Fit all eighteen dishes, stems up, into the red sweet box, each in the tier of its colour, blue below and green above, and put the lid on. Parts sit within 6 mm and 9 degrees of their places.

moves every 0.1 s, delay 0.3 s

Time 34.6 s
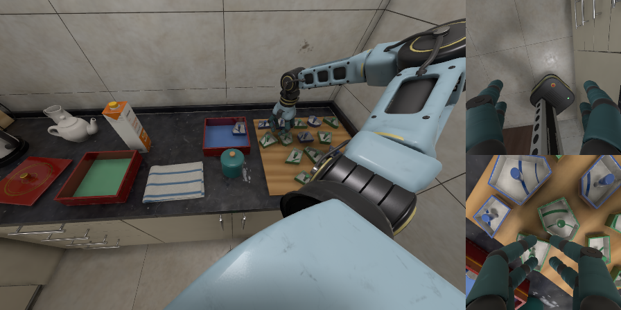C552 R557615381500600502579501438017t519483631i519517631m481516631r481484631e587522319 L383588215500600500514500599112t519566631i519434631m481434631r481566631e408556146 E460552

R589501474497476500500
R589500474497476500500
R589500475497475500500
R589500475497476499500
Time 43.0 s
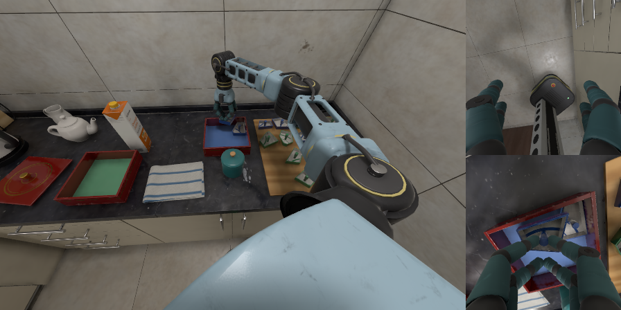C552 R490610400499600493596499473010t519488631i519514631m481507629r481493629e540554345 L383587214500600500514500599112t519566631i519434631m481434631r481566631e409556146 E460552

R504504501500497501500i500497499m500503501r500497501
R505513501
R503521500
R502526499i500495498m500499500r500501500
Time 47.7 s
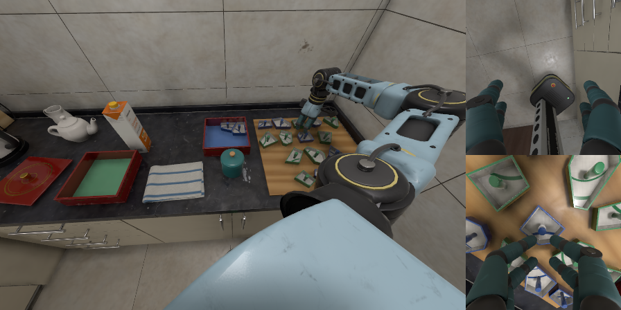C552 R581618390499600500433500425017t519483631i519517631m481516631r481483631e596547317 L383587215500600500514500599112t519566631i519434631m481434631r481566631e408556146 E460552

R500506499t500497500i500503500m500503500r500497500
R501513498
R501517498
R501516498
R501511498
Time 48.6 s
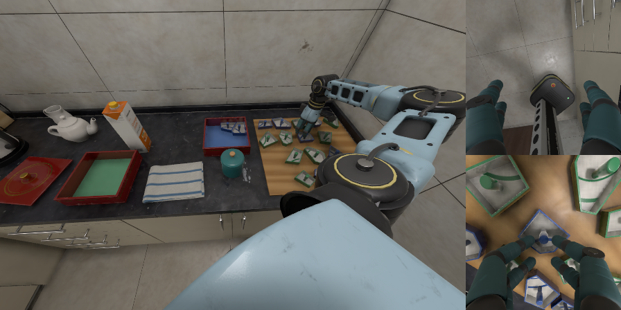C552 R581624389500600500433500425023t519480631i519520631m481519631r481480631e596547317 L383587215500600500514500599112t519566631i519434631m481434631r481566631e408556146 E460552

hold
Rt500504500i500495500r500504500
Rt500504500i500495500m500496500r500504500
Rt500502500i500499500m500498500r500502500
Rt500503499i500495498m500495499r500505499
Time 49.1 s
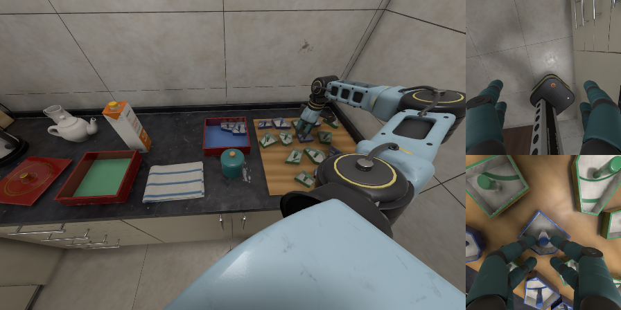C552 R582624389500600500433500425015t519484631i519515631m481516631r481484631e596547317 L383587215500600500514500599112t519566631i519434631m481434631r481566631e408556146 E460552

Rt500506497i500489495m500490496r500510496
Rt500509496i500484493m500486494r500515494
R500497499r500511495
R500486499t500509497i500485494m500492497r500508497
R497473499500499500500
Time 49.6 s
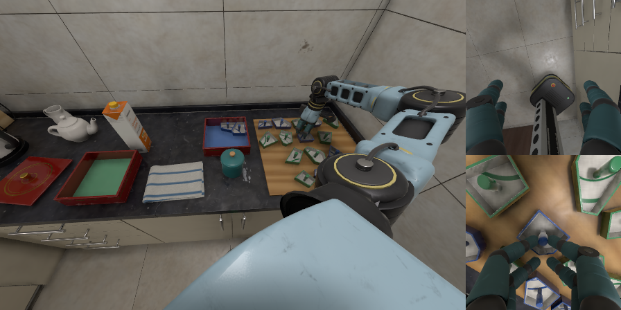C552 R582624389500600500433500425009t519487630i519512630m481508629r481492629e596547317 L383587215500600500514500599112t519566631i519434631m481434631r481566631e408556146 E460552

R480465500500490500500
R460464501500479500500
R441474502500462500500
R431485502500450500500
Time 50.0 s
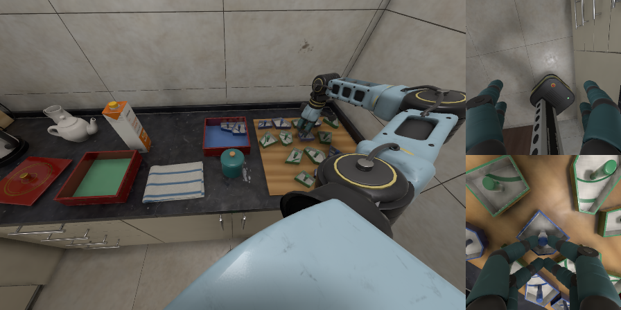C552 R581619389500600500434500425008t519487630i519512630m481506628r481494628e596547316 L383587215500600500514500599112t519566631i519434631m481434631r481566631e408556146 E460552

R428494501499442500500
R428497500500439500500
R430498499500438501500
R431497500500438501500
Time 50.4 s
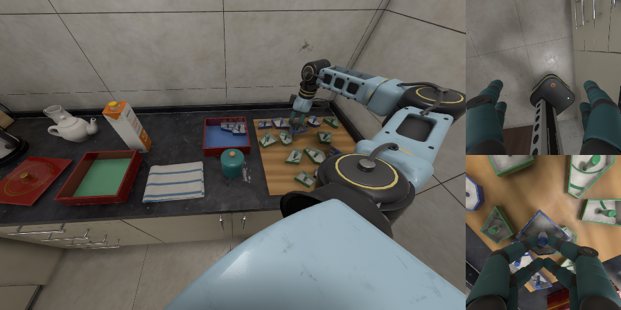C552 R562611390500600500471500404008t519487630i519512630m481506628r481494628e592548322 L383587215500600500514500599112t519566631i519434631m481434631r481566631e408556147 E460552

R433497500500438501500
R434497501500438501500e465507526
R436498502500438501500e461506525
R437498504500438501500e458503524
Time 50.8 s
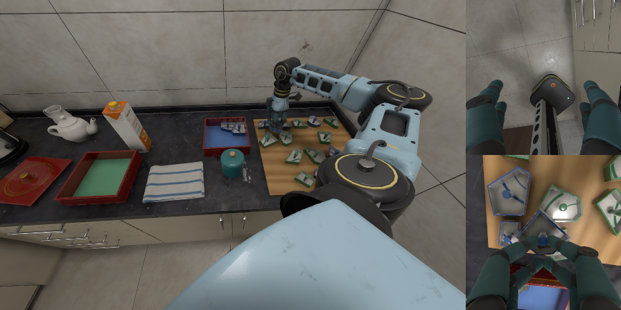C552 R539610390500600500541500409008t519487630i519512630m481506628r481494628e583551331 L383587215500600500514500599112t519566631i519434631m481434631r481566631e408556146 E460552

R439499505500438501500e456505521
R439499507500438501500e452505519
R440499508501438501500e449505517
R439499510501439501500e443503515
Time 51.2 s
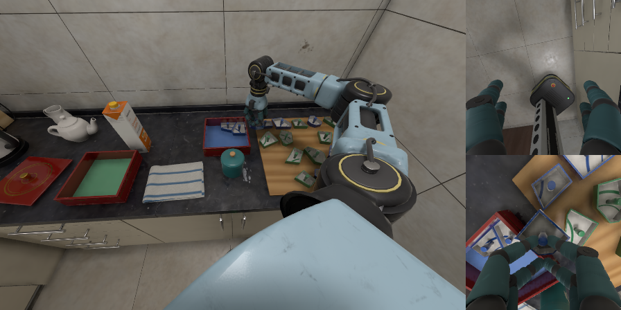C552 R517610392500600499591499458008t519487630i519512630m481506628r481494628e569553339 L383587215500600500514500599112t519566631i519434631m481434631r481566631e408556146 E460552

R438499512501440501500
R438500513500444501500
R446500511500458501500i500487494m500494497r500506497
R458499507501473501500
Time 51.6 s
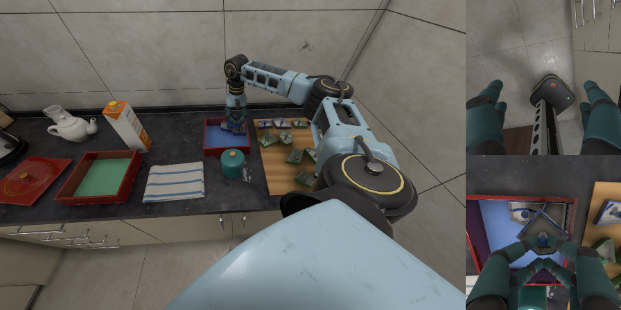C552 R497610395501600500596500527008t519487630i519512630m481506628r481494628e551554344 L383587215500600500514500599112t519566631i519434631m481434631r481566631e408556146 E460552

R475499504
hold
hold
hold
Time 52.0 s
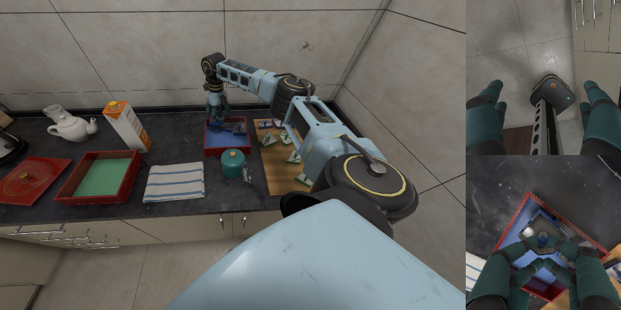C552 R480610398501600499574500568008t519487630i519512630m481506628r481494628e533554344 L383588214500600500514500599112t519566631i519434631m481434631r481566631e409556146 E460552

hold
hold
hold
hold
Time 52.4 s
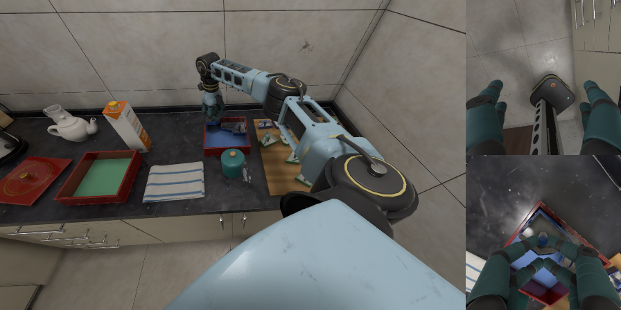C552 R478610399500600500573500569008t519487630i519512630m481506628r481494628e532554344 L383587214500600500514500599112t519566631i519434631m481434631r481566631e409556146 E460552

hold
R502499499
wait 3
R501502500500497500500
R501505501500495500500
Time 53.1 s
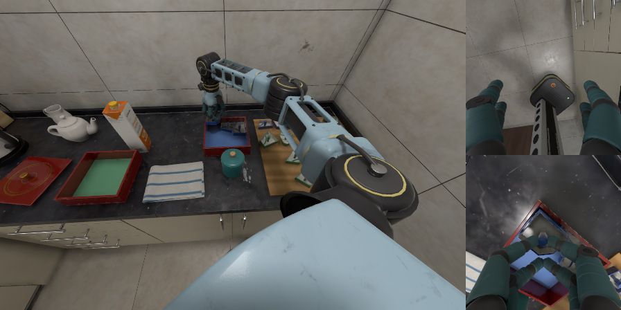C552 R478610399500600500573500569008t519487630i519512630m481506628r481494628e532554344 L383587214500600500514500599112t519566631i519434631m481434631r481566631e409556146 E460552

R501514501500495500500
R501523500
R501528499
R501528499
R501523500
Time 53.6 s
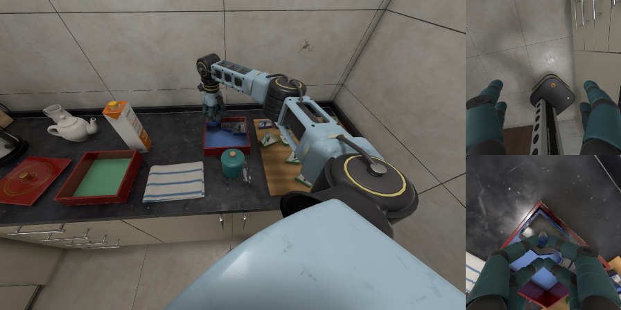C552 R478612399500600500569500572008t519487630i519512630m481506628r481494628e531556344 L383587215500600500514500599112t519566631i519434631m481434631r481566631e409556146 E460552

R500517501
R500511501
R500507500
hold
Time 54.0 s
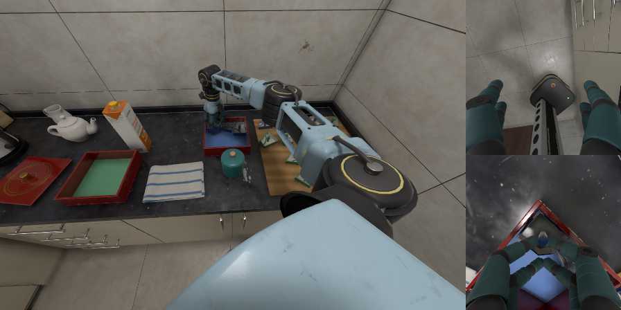C552 R478621399500600500569500572008t519487630i519512630m481506628r481494628e530559343 L383587214500600500514500599112t519566631i519434631m481434631r481566631e409556146 E460552

hold
R501501500
hold
hold
